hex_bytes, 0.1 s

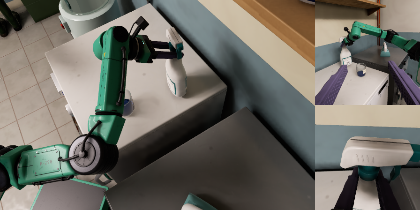R -3 618 558, 80 51 32, 37 0 -93, 30. L -627 515 588, 92 7 -39, -39 -4 -92, 80. Camera 826, -9 86 51, 99 10 0

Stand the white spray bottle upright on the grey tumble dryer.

84282B7D2800800800CE48028087FD800800800000
